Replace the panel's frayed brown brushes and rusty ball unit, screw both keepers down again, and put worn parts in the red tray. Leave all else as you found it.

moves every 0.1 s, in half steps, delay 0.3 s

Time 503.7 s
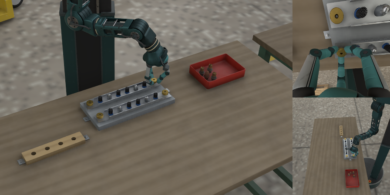C539 R519793649500600501401500512019t500482652i516509652m484509652e442740678

R501500498500392500500t500498500m498501500
R501500498500386500500t500497500i503502500m497502500
R501500498500384500500t500498500i502501500m498501500
R501500498501398498500t500504500i498499501m504498500
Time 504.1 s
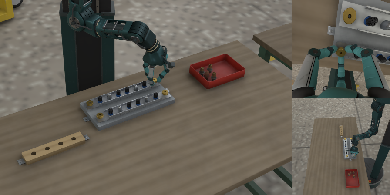C539 R519793649500600500405500469024t500479652i517510652m482510652e444740677

R500500500503438500500
R500500500t500505500
Rt500501500i496498500m501500500
R500500500499516502500t500502499i498499499m503498499
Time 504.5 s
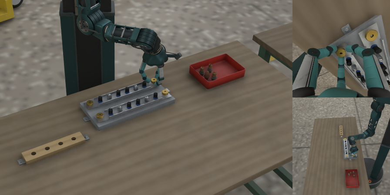C539 R519793649501600500452501412025t500480653i519511652m482510653e455740671

R500500500499556502500t500507497i492495496m509495495
R500500500500594500500t500510495i489493494m514492493
R499500502500614500500t500510495
R499498502498614499500t500511495i488493493m515491492
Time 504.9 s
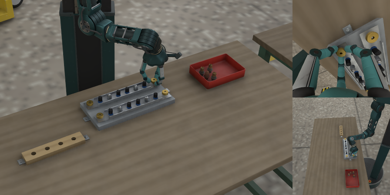C539 R519793649500600500448500414021t500481653i517510653m483510653e456740670

R500498500498610499500t500512494i486492492m516491491
R500498500498600499500t500510496i489494494m512493494
R502498501498564499500t500503498i496498498m504498498
R500498500498518499500t500499500i501500500m499500500
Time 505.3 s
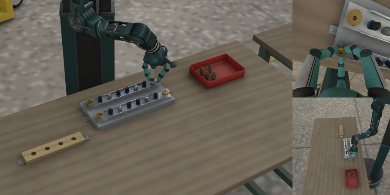C539 R519793649499600500403500477019t500482652i515509652m485509652e446741676

R500498500500464500500t500499500i501501500m499501500
R500500500500420500500t500498500i502501500m498501500
R500500500500396500500t500498500i502501500m498501500
R500500500502388501500t500497500i503502500m497502500
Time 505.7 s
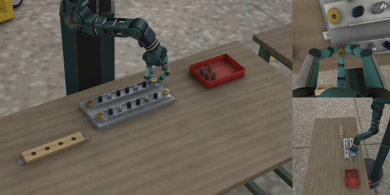C539 R519793649500600500401500510022t500481652i517510652m483510653e441740678

R501500498500384500500i502501500
R501500498501386498500t500502500i499499500m502499500
R502500501503422500500t500505500i496498500m505497500
R501500498502468501500t500505500
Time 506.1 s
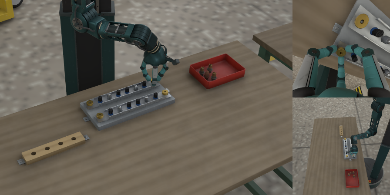C539 R519793649500600500420500440027t500478653i519511652m481511653e448741675

R500500500t500505500i496498500m505497500
Rt500500499i496498500m500500499
R500500500500536500500t500505497i495497497m507496496
R498502499500582500500t500509495i490494494m513493493
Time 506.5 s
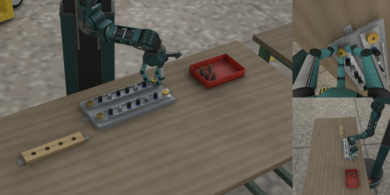C539 R519793649500600500454500411022t500481653i516510652m483510653e456740670

R498500499500610500500t500511495i489494493m515492492
R497498500500614500500m514492493
R499498502498612499500t500511495i488493493m515491492
R499500502498608499500t500512495
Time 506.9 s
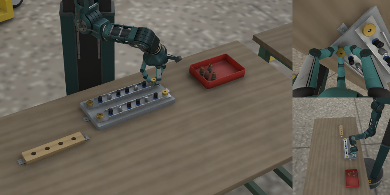C539 R519793649500600501425500434019t500482652i515509652m484509652e453741672

R500498500498580499500t500506498i494496497m507496497
Rt500499500i500500501m499500500
R500500500500482500500i501500500
R499500502500434500500t500498500i501501500m499501500
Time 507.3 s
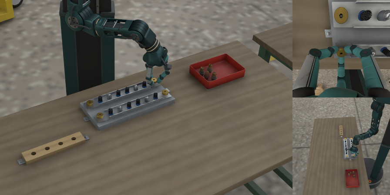C539 R519793649500600501400500506019t500482652i515509652m485509652e443740678

R500500500500404500500t500498499i502501499m498501499
R501500498500390500500t500497500i502501500m497502500
R501500498500386500500i502501499m498501500
R501500498500384500500t500499500
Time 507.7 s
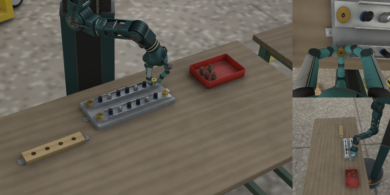C539 R519793649500600500401500484023t500480652i517510652m483510653e443740678

R501498498501404498500t500504500i497498500m504498500
R501498498501448498500i498499501
R500500500500484500500i498499501m504497500
Rt500504501i497498501m501500500
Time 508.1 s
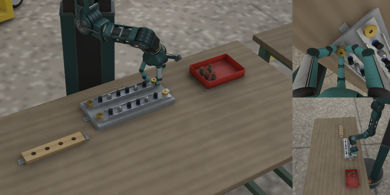C539 R519793649500600500444500417028t500478652i519511651m481511652e453741672

Rt500499500i496498500
Rt500503498i495497497m506496497
Rt500507496i490494494m512493494
R500502500500520500500t500509496i489494494m513492493
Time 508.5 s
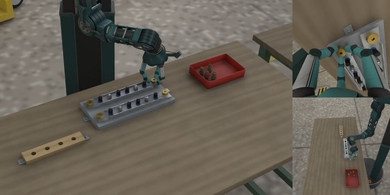C539 R519793649501600500456500410022t500482653i517510653m483510653e457740670

R500500500500564500500
R499500502500600500500
R499500502500614500500t500509496i490494494
R499500502500614500500t500510496i488493494m514492493
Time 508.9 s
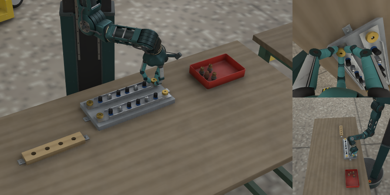C539 R519793649500600500447500415019t500482652i515509652m484509652e456740670

R500500500500610500500t500511495i486492492m515491492
R502498501498594499500t500508497i491495495m511494495
R502498501498556499500t500502499i498499499m502499499
R502500501500508500500t500499500i501500500m499500500
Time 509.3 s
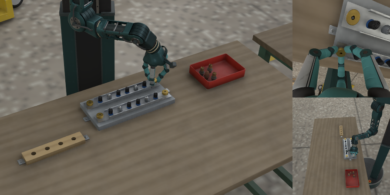C539 R519793649500600501402500480019t500482652i515509652m485509652e446741677

R500500500500454500500t500498500i501501500m499501500
R500500500500414500500t500498500i501501500m498501500
R500500500500392500500t500498500i502501500m498501500
R500500500500386500500t500498500m498501500
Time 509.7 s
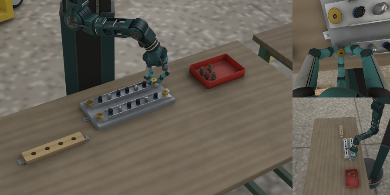C539 R519793649500600500400500507022t500481652i517510652m483510653e442740678

R501500498500384500500i502501500m498501500
R501500498500392500500t500502500i498499500m503498500
R501500498503432500500t500504500i496498500m504497500
R500500500502474501500t500504500
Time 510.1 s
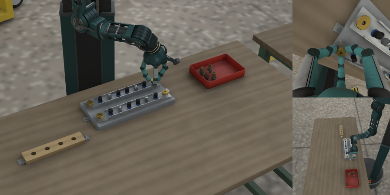C539 R519793649500600500423500436027t500478652i518511652m481511653e449741675

Ri496498500m500500499
R500500500500506500500t500502499i497498499m505497498
R500500500500546500500t500507497i491495495m511494495
R498500499500590500500t500509496i489494494m514492494
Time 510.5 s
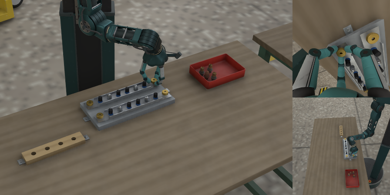C539 R519793649500600500455500411022t500481653i516509653m483510653e456740670

R498500499500612500500m512493494
R500500500500614500500t500509496i489494494m513493493
R500500500497610500500t500510495i488493493m514492492
R500498500498604499500m513492493
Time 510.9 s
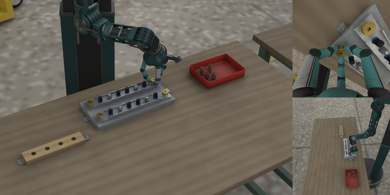C539 R519793649500600501422500437019t500481652i515509652m484509652e452741673

R500498500498572499500t500504499i495497498m505497498
Rt500499500i501500500m499500500
R500500500500474500500t500498500m499501500
R500500500500426500500t500498500i501501500m499501500
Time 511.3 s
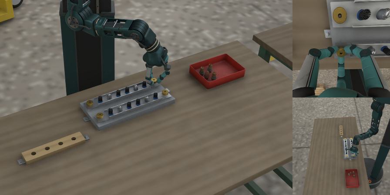C539 R519793649500600501400500508019t500482652i515509652m485509652e443740678

R500500500500398500500t500498500i502501500m498501500
R500500500500388500500t500497500i503502500m497502500
R501500498501384498500t500498500m498501500
R501500498501384498500t500500501i499500500m501500500
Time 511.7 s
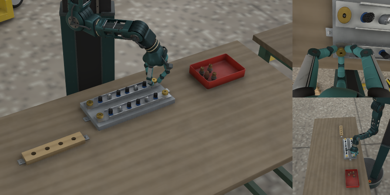C539 R519793649500600500402500481024t500479652i517510652m482510653e443740678

R501498498500414500500t500504500i496498500m505497500
R501498498500458500500t500505500
R500500500t500506500i496498500m505497500
Rt500501500i499499500m502499499
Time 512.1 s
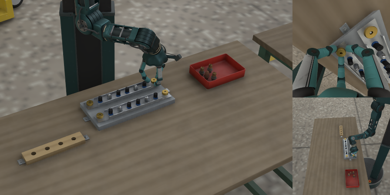C539 R519793649501600500447500415027t500478653i519511652m481511653e453741672

R500502500502530501500t500505497i493496496m509495495
R500502500502576501500t500510494i486492492m514492491
R500500500499606502500t500513493i483490490m518490489
R499500502497614500500t500512494i485491491m517490490
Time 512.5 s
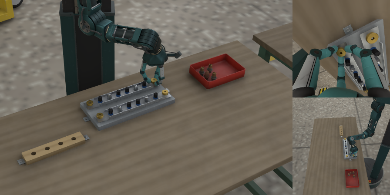C539 R519793649501600500454500411021t500481653i517510653m484509653e456740670

R500498503498612499500i485492492m516491491
R502498501500608497500
R502498501500586497500t500507497i492495496m509495496
R503498500500546497500t500501500i499499500m501499500
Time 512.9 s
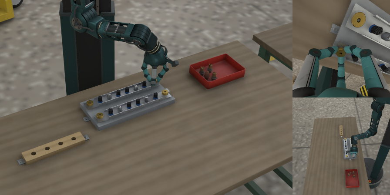C539 R519793649499600500406499466018t500482652i515508652m485509652e448741676

R503498500500494500500t500499500i501500500m499500500
R502500501499442502500t500498500i501501500m499501500
R500502500500406500500t500498499i501501499m499501499
R500500500500390500500t500498499i501501499m498501499
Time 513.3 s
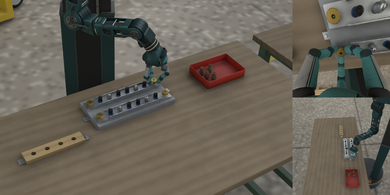C539 R519793649501600500401500514021t500481652i516509652m484509653e441740678

R501500498500386500500t500498500
R501500498500384500500t500499500
R500500500503398500500t500502501i498499501m503498501
R500498500502440501500t500503501m503498501
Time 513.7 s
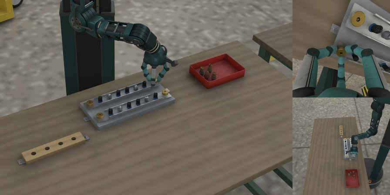C539 R519793649500600499414500450025t500478651i517510652m482510652e447741676

Rt500503501i497498501
R500500500t500505500i496498500m500500499
R500500500500514500500t500502499i498499499m503498498
R500502500500556500500t500506497i492496496m509495496
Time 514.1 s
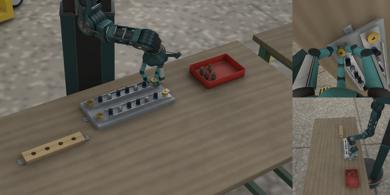C539 R519793649500600500455500411023t500480653i517510653m483510653e456740670

R498502499500594500500t500508495i488493493m514492493
R498500499500612500500t500509496
R500500500500614500500t500510496i487493493m514492493
R500500500500610500500t500511495i485492492m516491492
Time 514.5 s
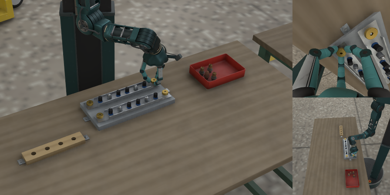C539 R519793649500600500434500425020t500481652i515509652m484509652e454740671

R500498500498600499500t500509496i488493494m512493494
R500498500498564499500t500503499i496498498m504498498
R500500500498520499500t500499500i501500500m499500500
R500500500500464500500t500498500i501501500m499501500
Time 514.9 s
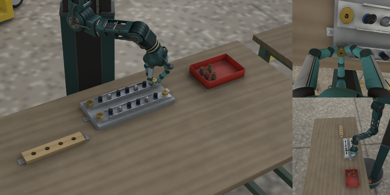C539 R519793649499600501401499486019t500482652i515509652m485509652e444740677

R498500499500420500500t500498500i501501500m499501500
R500500500500396500500t500498500i502501500m498501500
R500500500500386500500t500497500i502501500m498501500
R501500498500384500500
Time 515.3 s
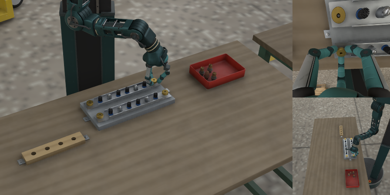C539 R519793649500600500400500496023t500480652i517510652m483510653e442740678

R501500498501386498500t500502500i498499500m502499500
R503500500501422498500t500505500i496497500m505497500
R501498498500466500500
R500500500t500505500i496498500m501500500
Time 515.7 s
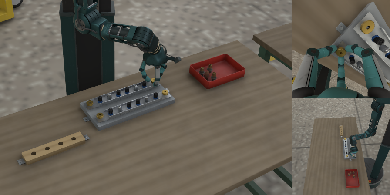C539 R519793649500600500434500425028t500477652i519511652m481511653e451741673

R500500500t500502499i497498498m504498498
R500500500502500501500t500506497i490494495m510494495
Rt500509496i487493493m514492493
hold
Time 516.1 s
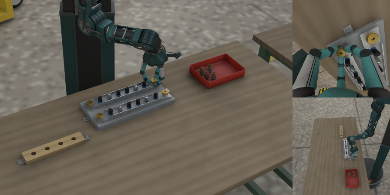C539 R519793649500600500455500411021t500481653i516509653m483510653e456740670

R499500502500504500500t500508496
R499500502500538500500
R500500500500582500500t500509496i488493493
R500498500500608500500i487492493m514492493
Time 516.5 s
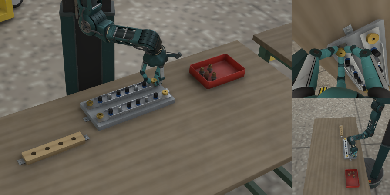C539 R519793649500600501455500411019t500482652i515509652m484509653e457740669

R499498502498614499500t500511495i486492492m515491491
R499500502498612499500t500512494i484491491m517490490
R502500501498608499500i485491491m516491491
R502498501498580499500t500506498i493496497m507496497
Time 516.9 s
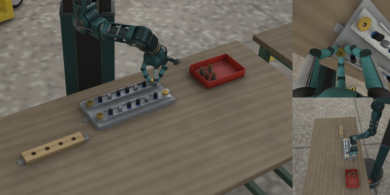C539 R519793649499600501413500450019t500482652i515509652m485509653e450741674

R502498501498538499500t500499500i500500501m500500501
R502498501500486500500i501500500m499501500
R500500500500434500500t500498500i501501500m499501500
R500502500500402500500t500498500i501501499m498501499
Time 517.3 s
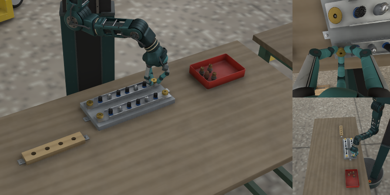C539 R519793649500600500401500513019t500482652i515509652m485509653e442740678

R501500498500390500500t500497500i502501499m497502500
R501500498500386500500t500497500i503501500m497502500
R501500498500384500500t500499500m497502500
R501500498500406500500t500505500i496498500m505497500
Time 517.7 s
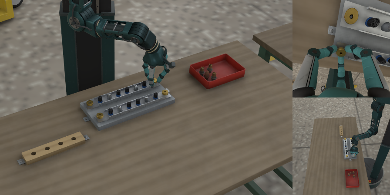C539 R519793649500600500406500465024t500479652i517510653m483510653e445740677

R501498498502450501500t500505500m505497500
R500500500t500505500i495497500
R500500500500498500500t500502499i498499499m503498498
R500500500500520500500t500505498i494497497m508496496
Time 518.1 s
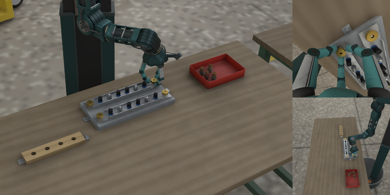C539 R519793649501600500452500412025t500479653i518510653m482510653e455740671

R498500499500564500500t500508496i490494494m512493493
R500500500500600500500t500509496i489494494m512493494
R499500502500614500500t500510495i489494494m513493493
R499498502500614500500t500510495i488493493m514492492
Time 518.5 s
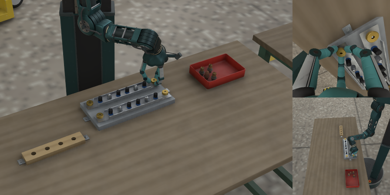C539 R519793649500600500446500416021t500481653i515509652m484509653e456740670

R500498500498608499500t500511494i486492492m515491491
R500498500498594499500t500509496i489494494m511493494
R500498500498556499500t500502499i497498499m503498499
R500498500498510499500t500499500i501500500m499500500
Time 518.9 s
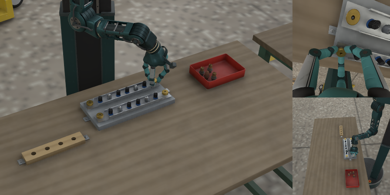C539 R519793649499600501402499481019t500482652i515509652m484509652e446741677

R500498500500456500500t500498500i501501500m499501500
R500500500500416500500t500498500i502501500m498501500
R500500500500394500500t500498500i502501500m498501500
R500500500500386500500t500498500i503501500m498501500
